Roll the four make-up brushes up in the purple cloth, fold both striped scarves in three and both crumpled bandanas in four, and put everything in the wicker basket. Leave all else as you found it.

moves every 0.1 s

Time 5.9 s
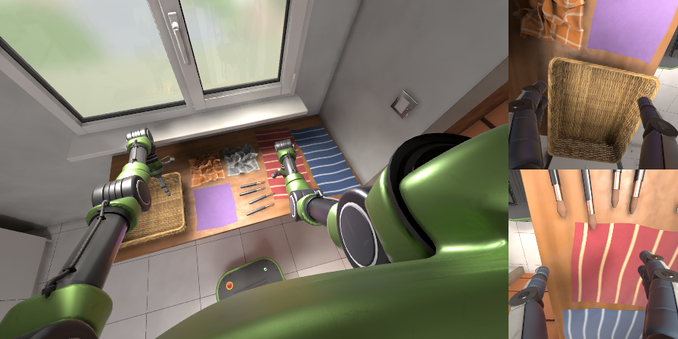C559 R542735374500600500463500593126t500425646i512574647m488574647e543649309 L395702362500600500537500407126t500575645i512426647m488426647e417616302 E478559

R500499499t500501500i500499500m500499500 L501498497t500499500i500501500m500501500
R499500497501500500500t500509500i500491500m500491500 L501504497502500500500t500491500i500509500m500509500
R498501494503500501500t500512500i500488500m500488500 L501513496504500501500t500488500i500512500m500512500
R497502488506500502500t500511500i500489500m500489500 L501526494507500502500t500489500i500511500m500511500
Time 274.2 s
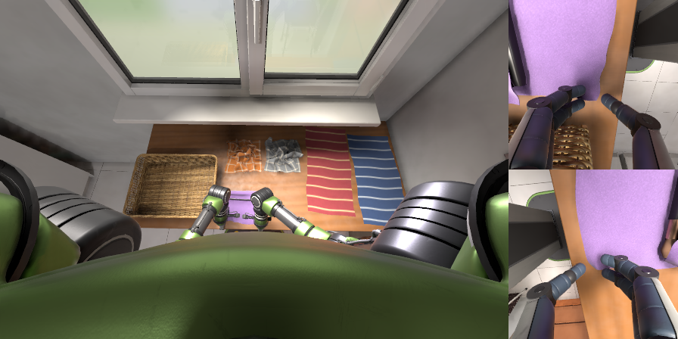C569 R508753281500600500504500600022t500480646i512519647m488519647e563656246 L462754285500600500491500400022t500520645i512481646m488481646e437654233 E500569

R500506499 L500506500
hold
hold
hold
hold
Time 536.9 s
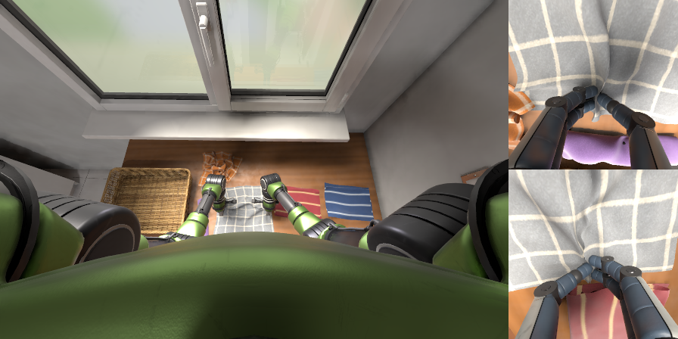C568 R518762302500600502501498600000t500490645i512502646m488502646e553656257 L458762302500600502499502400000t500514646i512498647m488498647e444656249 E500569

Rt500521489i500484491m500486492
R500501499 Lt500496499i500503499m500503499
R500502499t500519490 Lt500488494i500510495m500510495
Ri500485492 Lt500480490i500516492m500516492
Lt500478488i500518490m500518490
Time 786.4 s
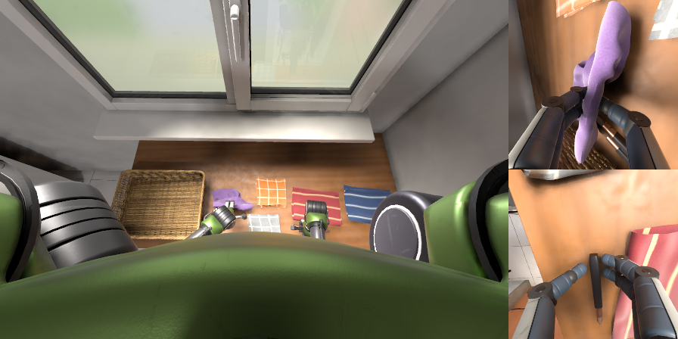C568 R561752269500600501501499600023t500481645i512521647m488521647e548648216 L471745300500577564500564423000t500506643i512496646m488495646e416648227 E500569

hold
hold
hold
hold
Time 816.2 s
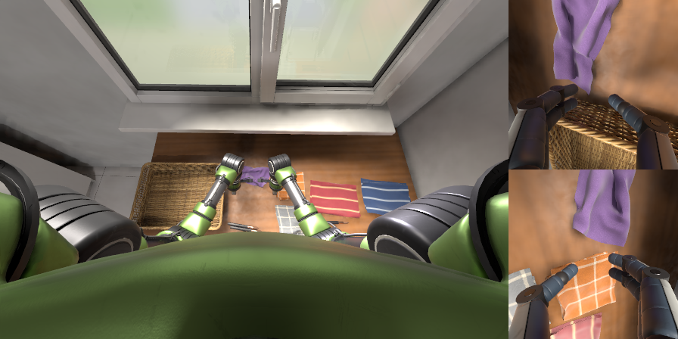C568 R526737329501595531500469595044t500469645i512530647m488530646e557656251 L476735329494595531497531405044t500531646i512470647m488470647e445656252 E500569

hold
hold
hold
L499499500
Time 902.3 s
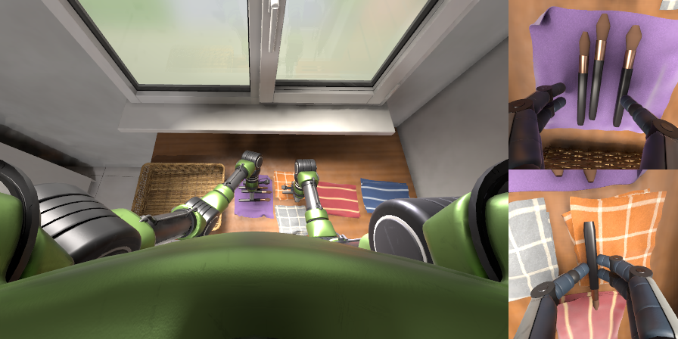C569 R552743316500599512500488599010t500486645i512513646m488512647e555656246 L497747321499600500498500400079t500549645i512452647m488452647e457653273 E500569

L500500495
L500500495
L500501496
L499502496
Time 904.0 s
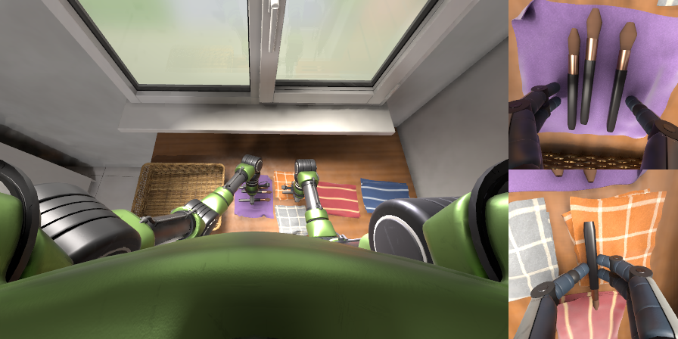C569 R552743316500599512500488599010t500486645i512513646m488512647e555656246 L497750318499600500500500400095t500557645i512445647m488445647e456654271 E500569

L500506499
hold
hold
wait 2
L499500500t500491500i500507500m500507500
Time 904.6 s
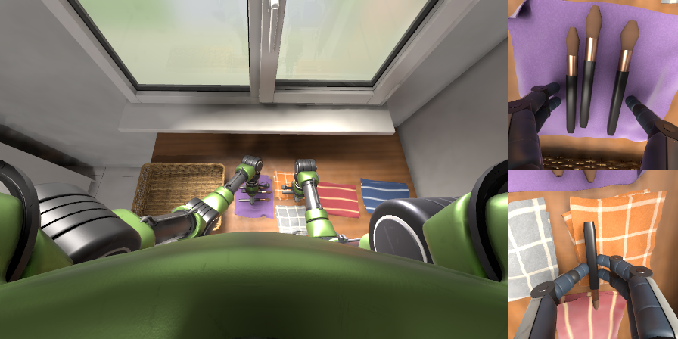C569 R552743316500599512500488599010t500486645i512513646m488512647e555656246 L497752318499600500500500400095t500557645i512445647m488445647e457654272 E500569

L499500501500501500500t500488500i500511500m500511500
Lt500488500i500511500m500511500
L500499502t500488500i500511500m500511500
Lt500488500i500512500m500511500
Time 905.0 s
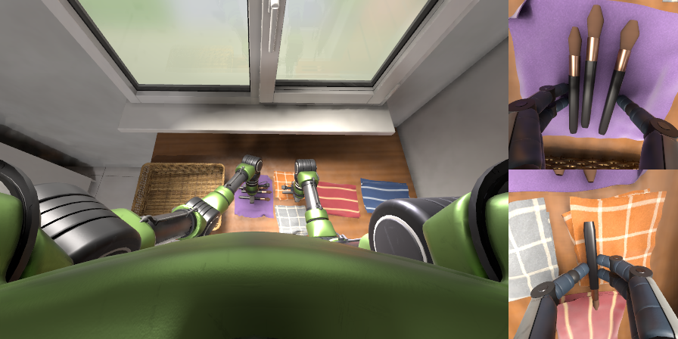C569 R552743316500599512500488599010t500486645i512513646m488512647e555656246 L497752318499600500499500400070t500543645i512456647m488456647e457653273 E500569

L500499501t500488500i500512500m500511500
L500500501t500494500i500511500m500512500
L499500501t500495500i500505500m500505500
L499500501t500499500i500501500
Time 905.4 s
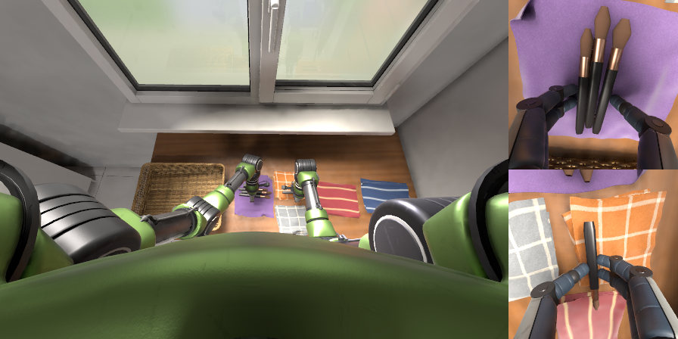C569 R552743316500599512500488599010t500486645i512513646m488512647e555656246 L497752319499600500499500400047t500532646i512469647m488468647e458653274 E500569

L499500501t500495499i500503499m500503499
L500500501t500492498i500506498m500506498
L500499501t500490498i500507498m500507498
L500499501i500506499
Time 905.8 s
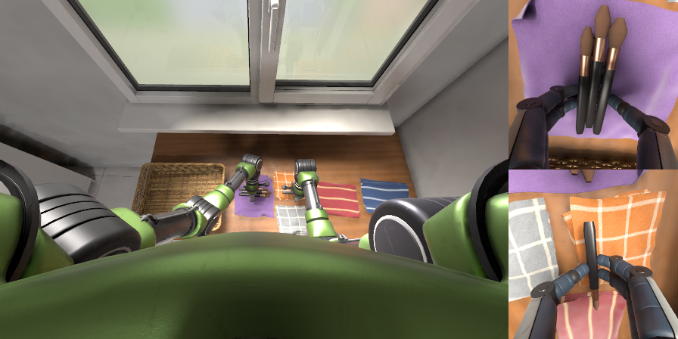C569 R552743316500599512500488599010t500486645i512513646m488512647e555656246 L497752320499600500499500400041t500529645i512471646m488471646e458653274 E500569

L500499502i500506499m500506499
L500500502
hold
L500500502m500506499
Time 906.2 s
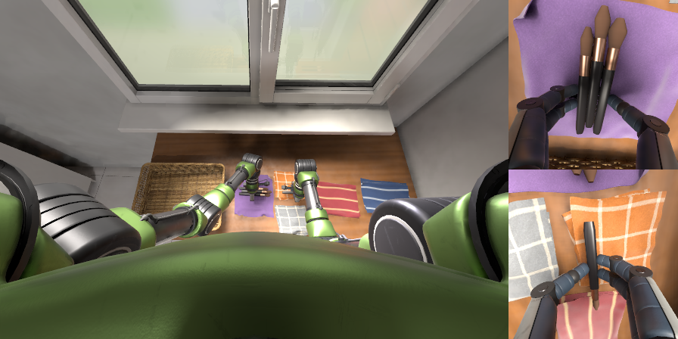C569 R552743316500599512500488599010t500486645i512513646m488512647e555656246 L497752321499600500499500400041t500529645i512471646m488471646e458653275 E500569

hold
L499500502
L499500501
hold
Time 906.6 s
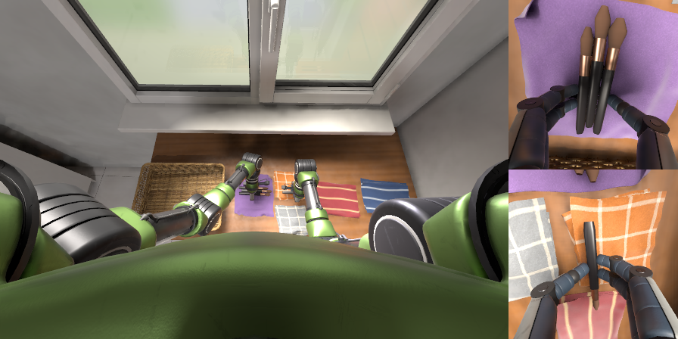C569 R552743316500599512500488599010t500486645i512513646m488512647e555656246 L497752321499600500499500400041t500529645i512471646m488471646e458653275 E500569

hold
hold
hold
Lt500493499i500505500m500505500
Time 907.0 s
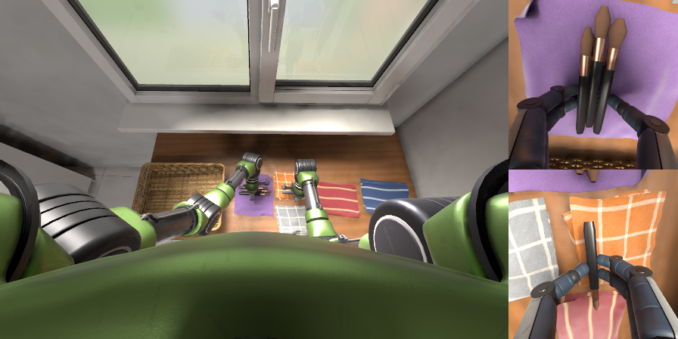C569 R552743316500599512500488599010t500486645i512513646m488512647e555656246 L497752321499600500499500400041t500529645i512471646m488471646e458653276 E500569

Lt500497500i500502500m500502500
Lt500501500i500499500m500499500
Lt500502500i500498500m500498500
Lt500503500i500497500m500497500
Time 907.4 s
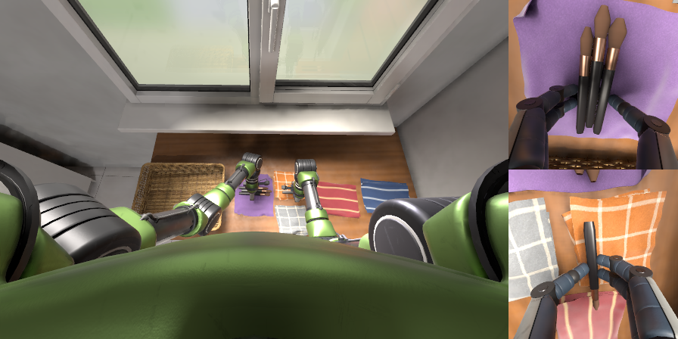C569 R552743316500599512500488599010t500486645i512513646m488512647e555656246 L497752321499600500499500400045t500531645i512470646m488469647e458653275 E500569

Lt500504500i500496500m500496500
Lt500506500i500495500m500495500
Li500495500
Lt500504500m500497500
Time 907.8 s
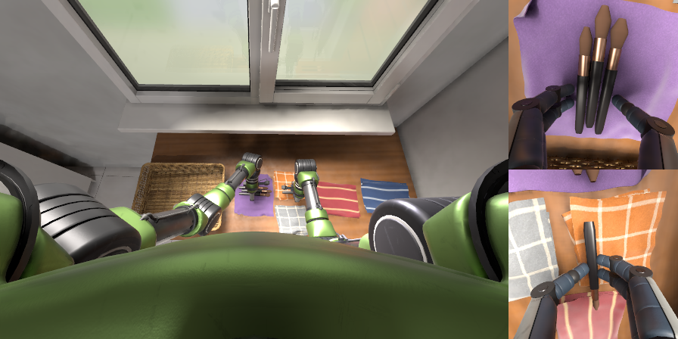C569 R552743316500599512500488599010t500486645i512513646m488512647e555656246 L497752321499600500499500400055t500537645i512465646m488465647e458653275 E500569

hold
hold
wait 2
L500499500
L500498500
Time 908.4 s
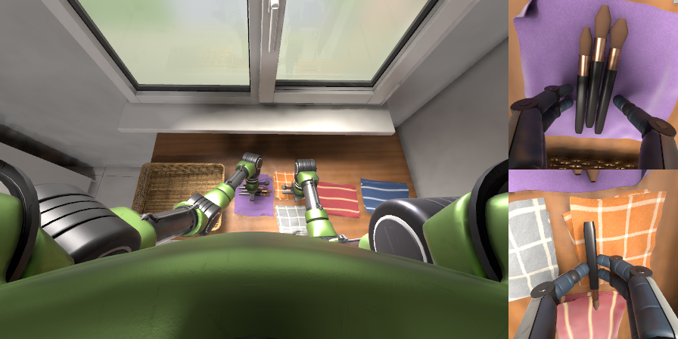C569 R552743316500599512500488599010t500486645i512513646m488512647e555656246 L497752321499600500499500400057t500538645i512464646m488464646e458653275 E500569

hold
hold
hold
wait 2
L499493499501500499500t500493500i500507500m500507500
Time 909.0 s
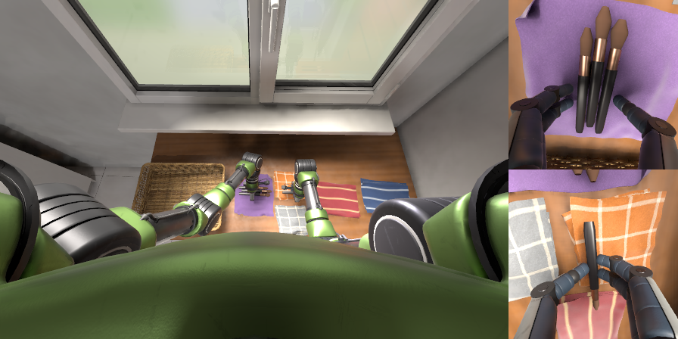C569 R552743316500599512500488599010t500486645i512513646m488512647e555656246 L497751322499600500499500400057t500538645i512464646m488464646e458653275 E500569

R499499500 L499486499503500499500t500488500i500512500m500512500
R497499500 L498477499505499500500t500488500
R494498500 L497471500506499500500t500497500i500502500m500503500
R488497501 L490468503507499500500t500498500i500502500m500502500
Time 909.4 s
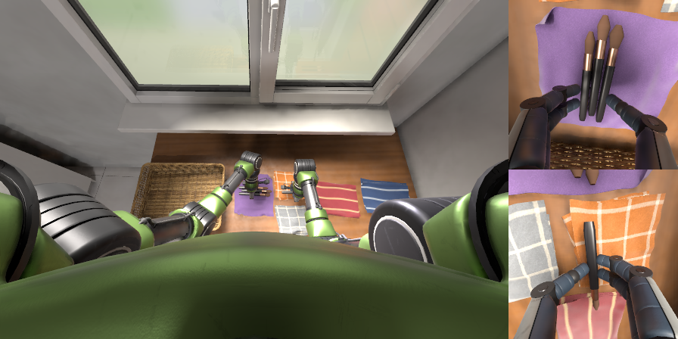C569 R551743317500599512500488599010t500486645i512513646m488512647e555656246 L497744322500600506500506400037t500527645i512473646m488473647e455654269 E500569

R482497502 L482468506507500500500t500498500i500502500m500502500
R474497503 L473470510508500500500t500494499i500505499m500505499
R468497503499500500500 L466473513508500500500t500499500i500501500m500501500
R464497504 L462476514508500501500t500497499i500503499m500503499
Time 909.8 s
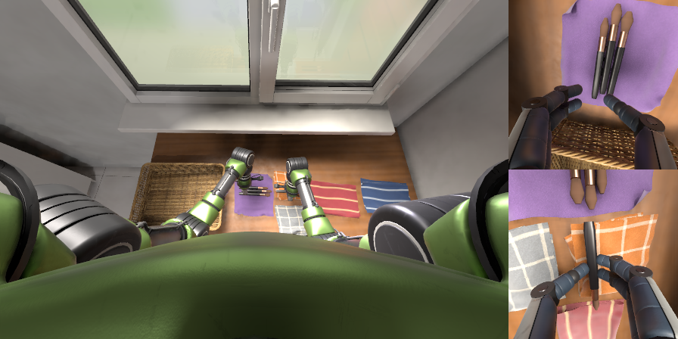C569 R543742318500599511500489599010t500486645i512513646m488512647e556656248 L488734326501599515500515401031t500524645i512476646m488476646e449656262 E500569

R462497504499500500500 L462478514508500501500t500501501i500500501m500500501
R461498504499500500500 L464481512507500501500t500501501
R461499502498500501500 L466483510505500500500
R460499502 L467485509504500500500
